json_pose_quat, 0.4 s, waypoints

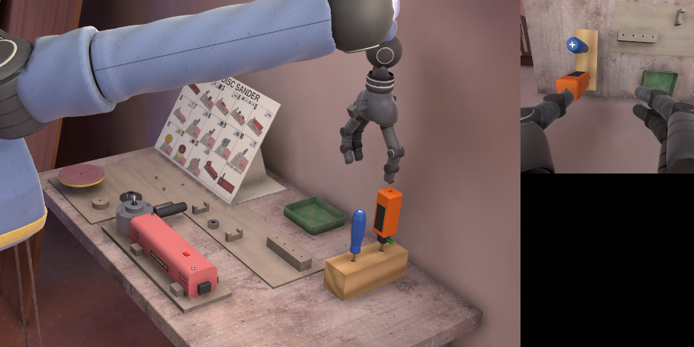R 832 -424 259, 0 0 -100, 17 98 0, 94, tips 0 -64 177, 15 52 178, -15 53 178. Base. Camera -508 -1361 1026, 65 62 -45, 71 -71 5
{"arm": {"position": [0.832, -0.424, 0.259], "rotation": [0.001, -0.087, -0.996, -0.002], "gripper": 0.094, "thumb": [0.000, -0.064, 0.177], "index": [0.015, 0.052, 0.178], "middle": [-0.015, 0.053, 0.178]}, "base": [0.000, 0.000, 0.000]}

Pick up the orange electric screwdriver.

{"arm": {"position": [0.820, -0.491, 0.205], "rotation": [0.001, -0.082, -0.997, 0.004], "gripper": 0.069, "thumb": [0.000, -0.048, 0.177], "index": [0.015, 0.041, 0.178], "middle": [-0.015, 0.041, 0.178]}, "base": [0.000, 0.000, 0.001]}
